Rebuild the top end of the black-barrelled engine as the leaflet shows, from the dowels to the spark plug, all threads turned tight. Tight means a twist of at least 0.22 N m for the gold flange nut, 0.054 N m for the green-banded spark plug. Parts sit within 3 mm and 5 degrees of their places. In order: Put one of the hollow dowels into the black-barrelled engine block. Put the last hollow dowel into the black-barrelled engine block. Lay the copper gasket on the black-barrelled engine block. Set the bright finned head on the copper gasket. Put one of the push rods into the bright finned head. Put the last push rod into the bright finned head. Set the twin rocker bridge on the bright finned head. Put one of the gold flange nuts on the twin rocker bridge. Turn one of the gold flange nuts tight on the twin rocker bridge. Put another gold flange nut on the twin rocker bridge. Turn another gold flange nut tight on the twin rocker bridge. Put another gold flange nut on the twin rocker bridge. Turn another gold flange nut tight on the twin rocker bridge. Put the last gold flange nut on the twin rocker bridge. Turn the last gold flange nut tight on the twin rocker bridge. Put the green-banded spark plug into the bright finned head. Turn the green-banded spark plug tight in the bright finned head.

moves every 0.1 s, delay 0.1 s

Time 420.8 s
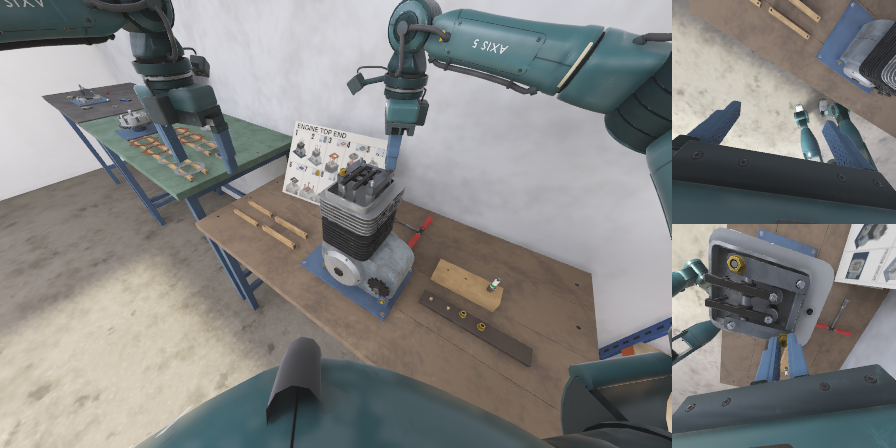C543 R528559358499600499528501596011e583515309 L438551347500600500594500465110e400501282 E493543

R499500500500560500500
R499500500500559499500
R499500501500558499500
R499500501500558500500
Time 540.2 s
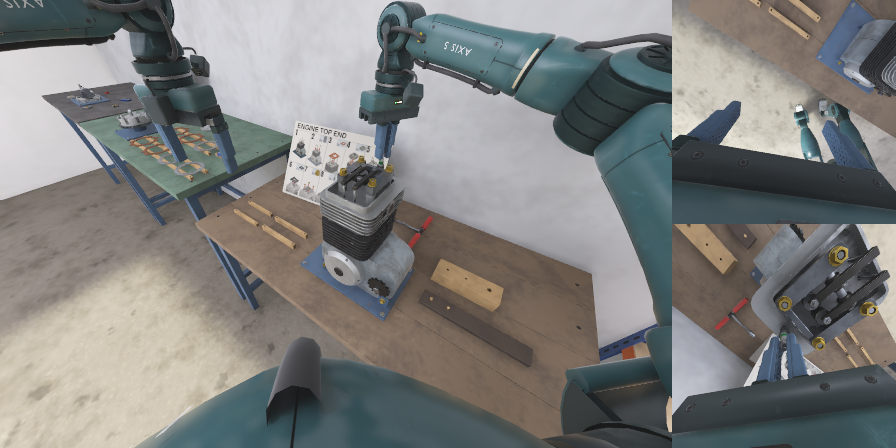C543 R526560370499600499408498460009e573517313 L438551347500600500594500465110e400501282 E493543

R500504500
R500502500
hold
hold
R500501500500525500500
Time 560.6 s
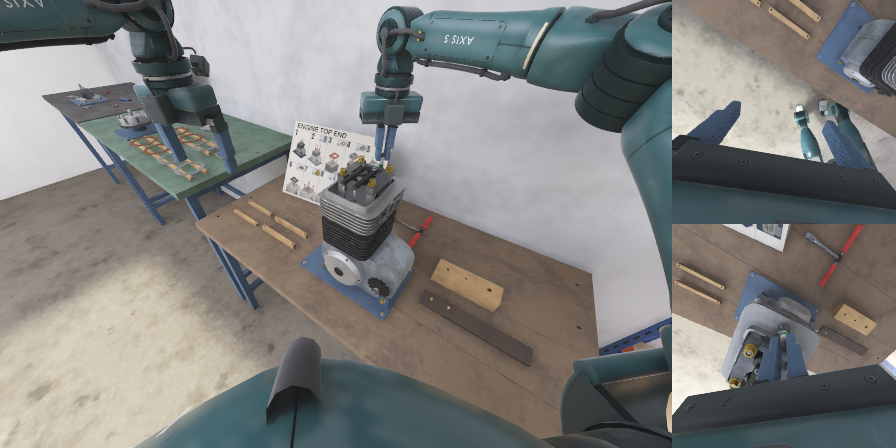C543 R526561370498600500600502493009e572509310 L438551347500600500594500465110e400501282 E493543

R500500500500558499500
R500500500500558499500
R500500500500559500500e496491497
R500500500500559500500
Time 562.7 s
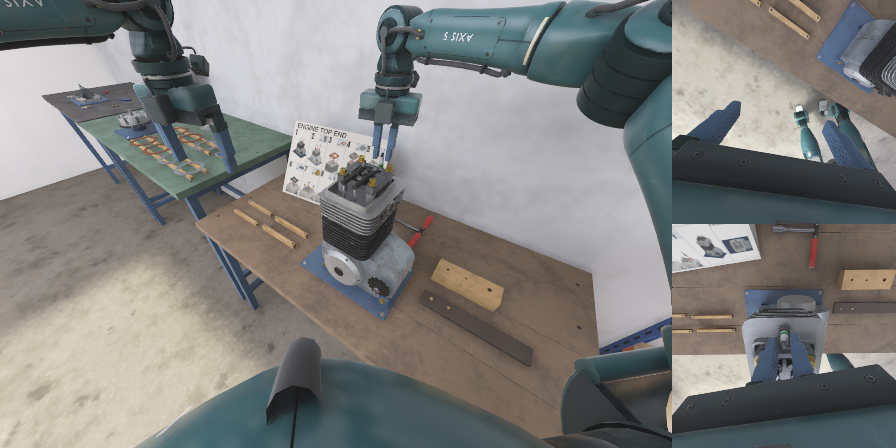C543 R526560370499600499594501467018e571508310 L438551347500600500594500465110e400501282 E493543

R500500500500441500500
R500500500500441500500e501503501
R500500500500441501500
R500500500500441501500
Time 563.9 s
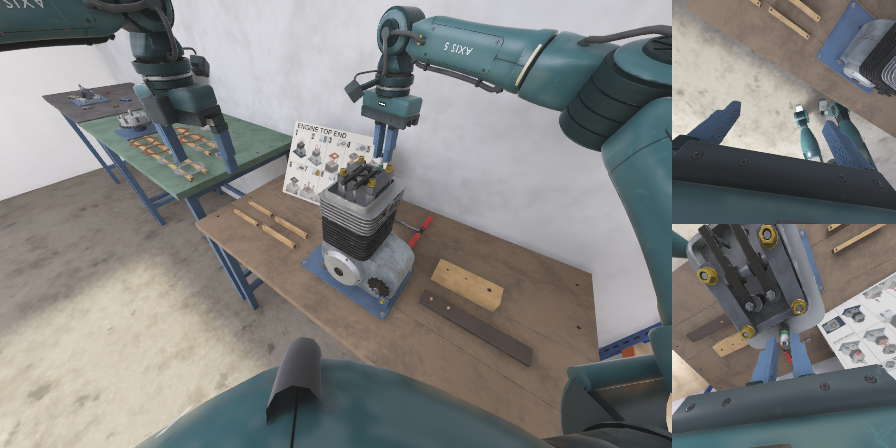C543 R526561370498600499430499571018e574516312 L438551347500600500594500465110e400501282 E493543

R500501500500442501500
R500500501500441501500
R500500500500445500489e499501500
R500500500500466500500
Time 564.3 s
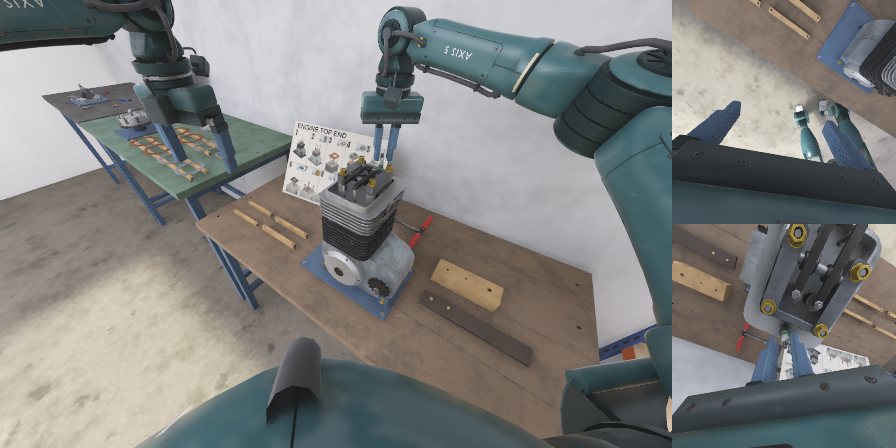C543 R527561370498600499401498490018e574518313 L438551347500600500594500465110e400501282 E493543

hold
hold
R501500500500504500500
R501499500500525499497
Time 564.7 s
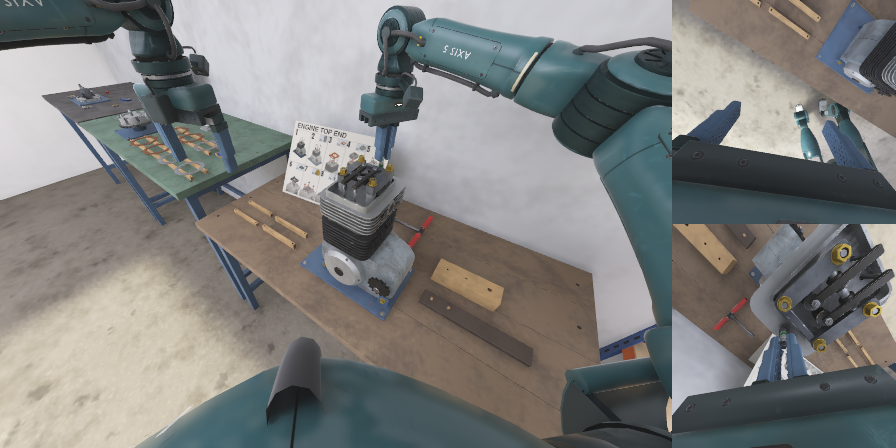C543 R526561370498600499408498460009e574518313 L438550347500600500594500465110e400501282 E493543

R501499500500548499500
R501499500500557499500
R501500500500560499500
R501499500500560499500e500493498
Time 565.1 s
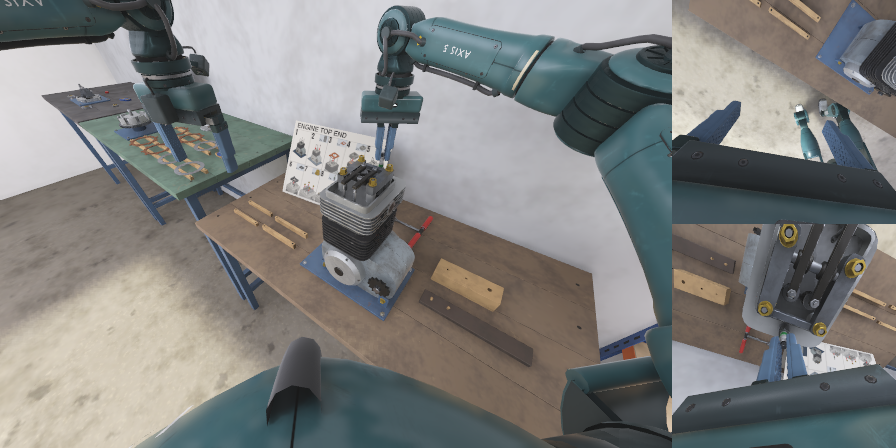C543 R526561370498600499402499518009e574517313 L438551347500600500594500465110e400501282 E493543

R501499500500559499500
R501499499500560499500
R501499499500560499500
R500499499500560499500
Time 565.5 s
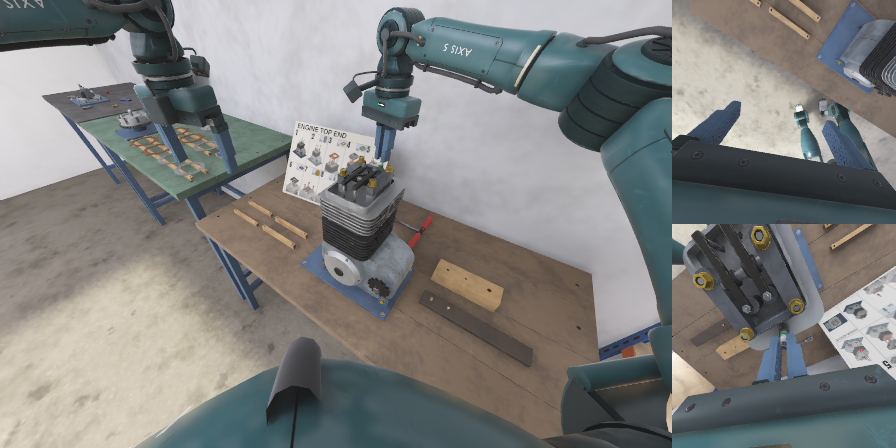C543 R526561370499600499452500588009e574515312 L438551347500600500594500465110e400501282 E493543

R500499499500560499500e497492498
R500499499500559499500
R500499499500559500500
R500499499500559500500
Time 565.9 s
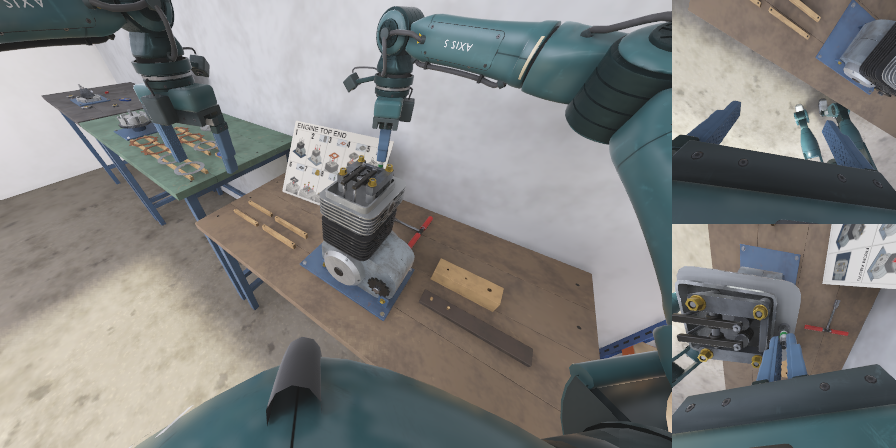C543 R526561370499600499539501592009e573513311 L438551347500600500594500465110e400501282 E493543

R500499500499559499500
R500499500499559499500e496493498
R500499500500558499500
R500500500500559499500
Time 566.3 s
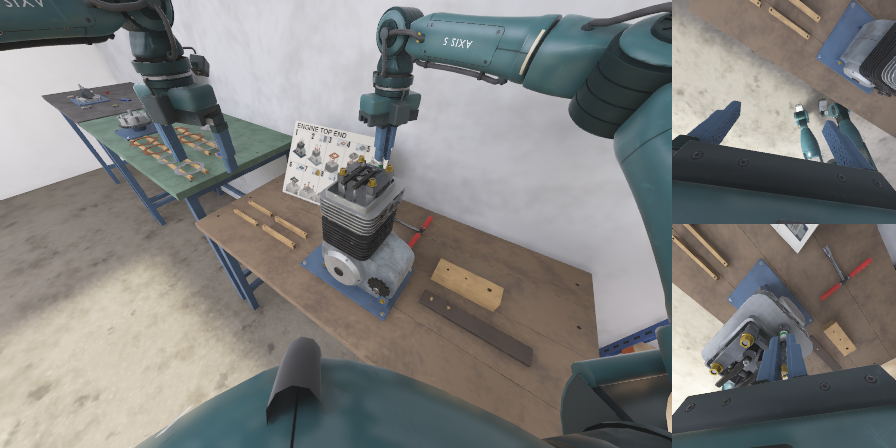C543 R526561370498600499596502527009e572511311 L438551347500600500594500465110e400501282 E493543

R500500500500559499500
R500500500500559499500e496491497
R500500500500558499500
R500500500500559499500
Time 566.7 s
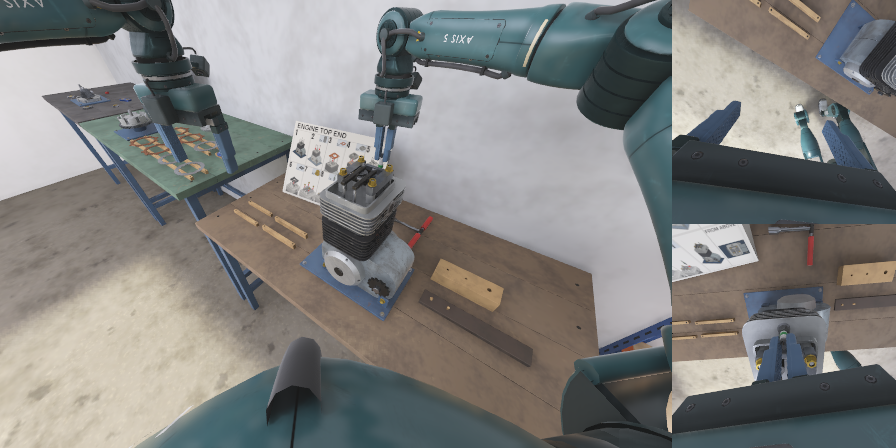C543 R526561370499600499581501441009e571508310 L438551347500600500594500465110e400501282 E493543

R500500500500558499500
R500500500500558499500
R500500500500554499509
R501500500500534500500
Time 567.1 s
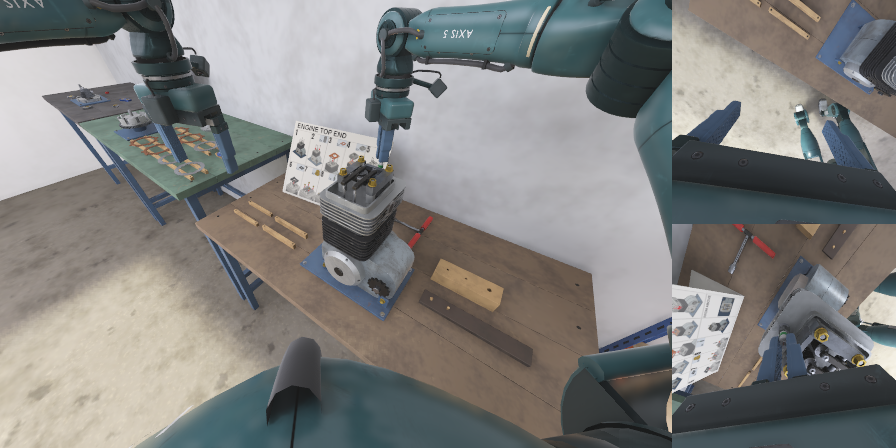C543 R526561370499600499505500400009e570505309 L438551347500600500594500465110e400501282 E493543

R501500501500512500500
hold
R499500500499496500500
R499500499500475500500
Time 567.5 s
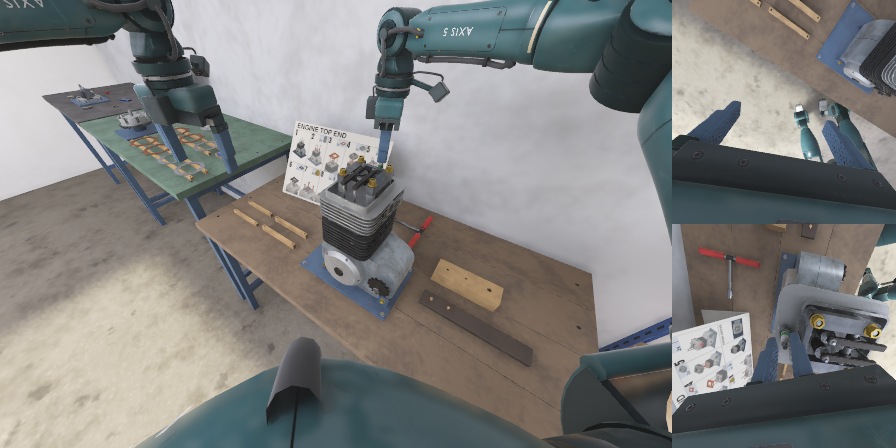C543 R527561370499600500474499403018e569504308 L438551347500600500594500465110e400501282 E493543

R500500500500453501500e502503501
R501500500500443501500
R500500500500441501500
R499500500500441500500
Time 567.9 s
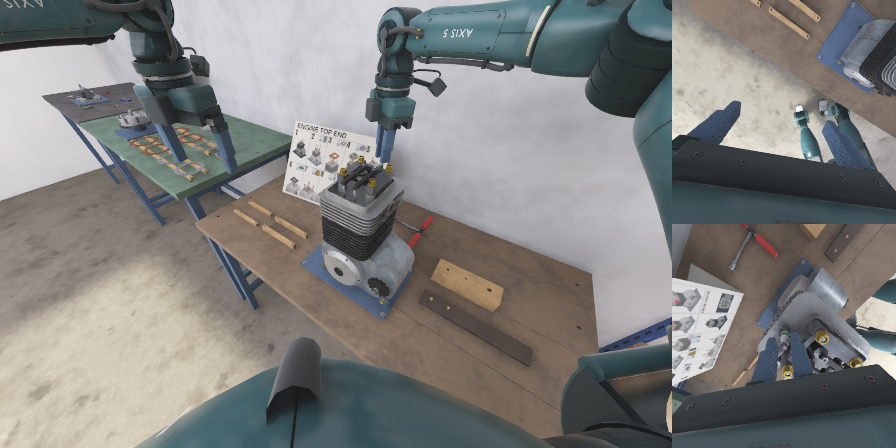C543 R527561370498600499533500405018e570505309 L438551347500600500594500465110e400501282 E493543

R499500500500441500500
R500500500500441501500
R500500500500441501500
R500500500501441501500
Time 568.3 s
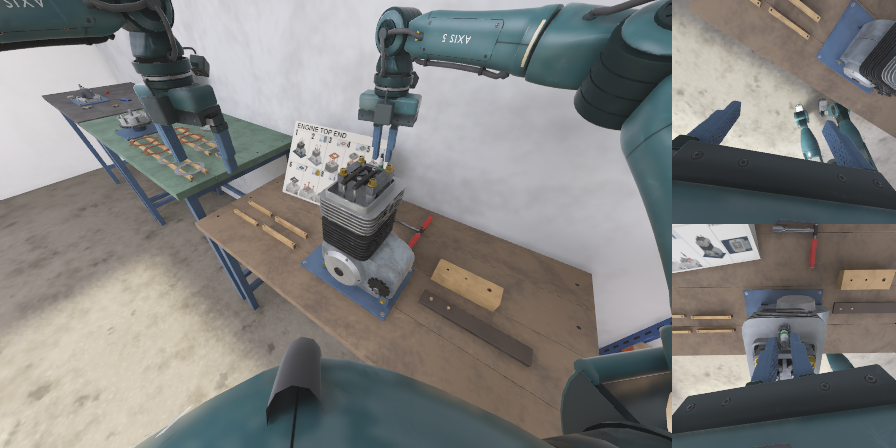C543 R526561370499600499594501467018e571509311 L438551347500600500594500465110e400501282 E493543

R500500499501441501500e503503501
R500500499500442501500
R500500500500441500500
R501500500500441500500
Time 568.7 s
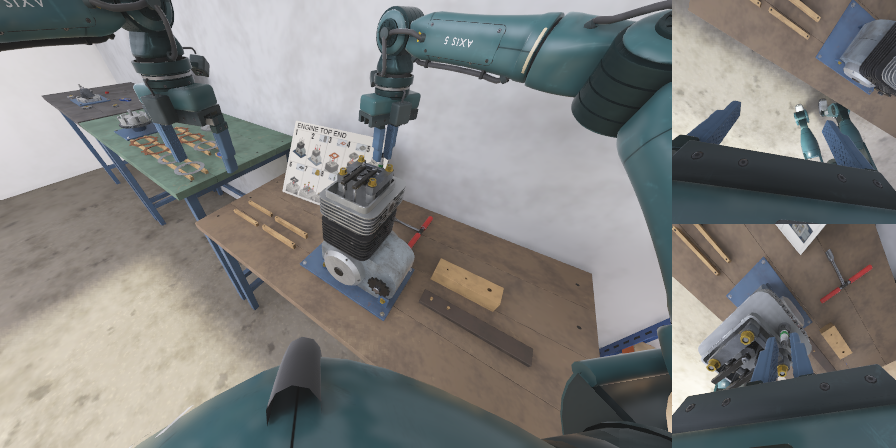C543 R526561370498600499585502553018e572511311 L438551347500600500594500465110e400501282 E493543

R500500500500441501500
R500500500500441501500
R501500500500441500500
R500500500500442500500e501502500
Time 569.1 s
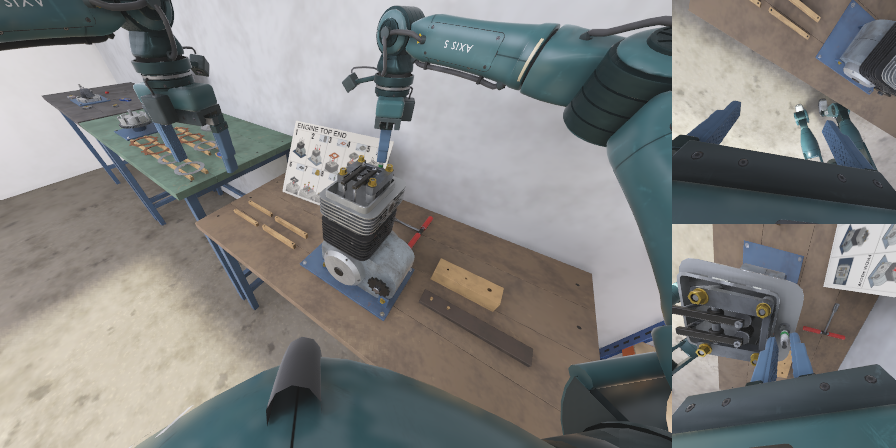C543 R526561370499600499511501599018e573514312 L438551347500600500594500465110e400501282 E493543

R500500500500442501500
R500500500500442501500
R501501500500442500500
R500501501500441500500
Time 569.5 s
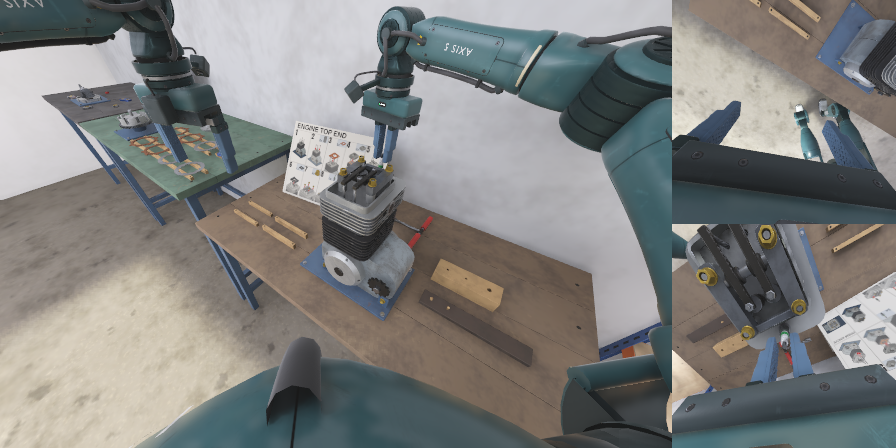C543 R526561370498600499430499572018e574516313 L438551347500600500594500465110e400501282 E493543

R500500501500440501500
R500500500500441501500e501502500
R500500500500445500482
R500499500500467500500
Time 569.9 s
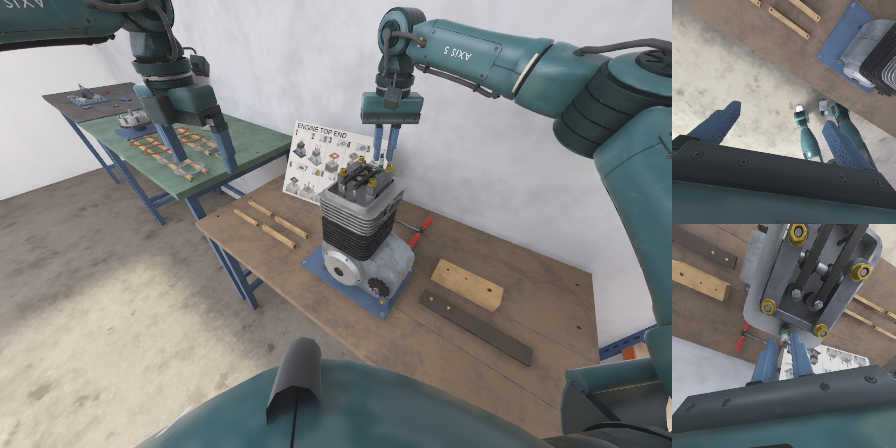C543 R527561370498600499401498489018e574518313 L438551347500600500594500465110e400501282 E493543

R500500500500489500500
hold
hold
R500500500500500500500
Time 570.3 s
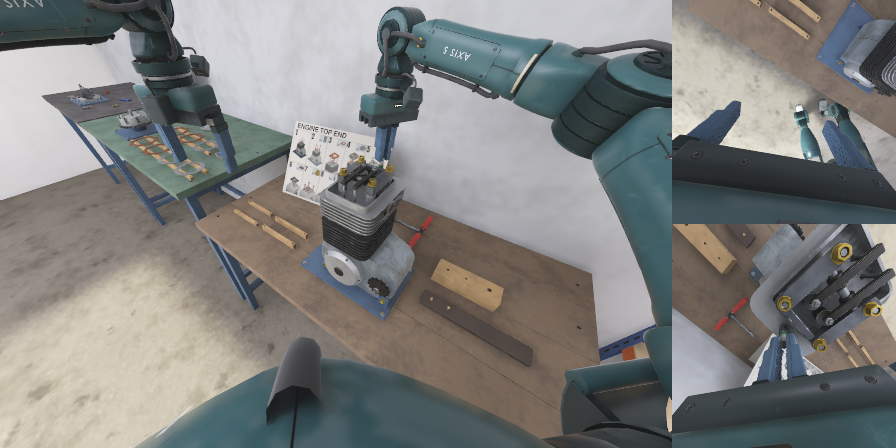C543 R526561370498600499408498461008e574518313 L438551347500600500594500465110e400501282 E493543

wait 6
R500500499500525499500
R500500499500549499500
R500500499500557499500
R500500499500559499500e499494498
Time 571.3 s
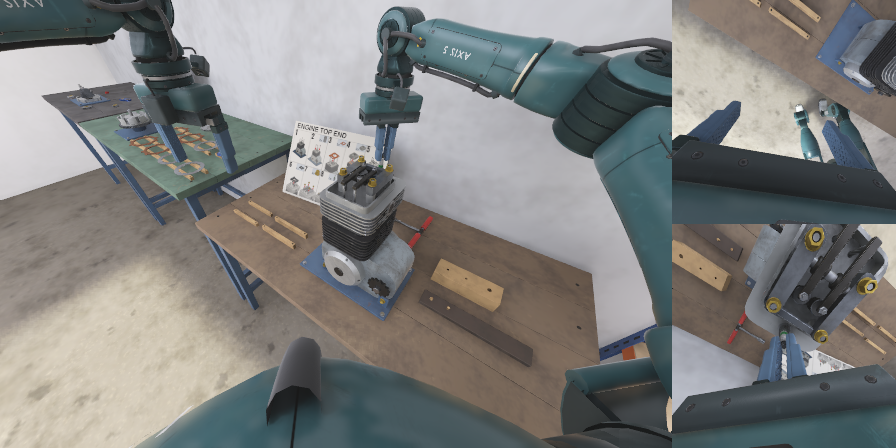C543 R526561370499600499400498496008e574518313 L438551347500600500594500465110e400501282 E493543

R500500499499559500500
R500500499499558500500
R500500499499558499500
R500500499499558499500
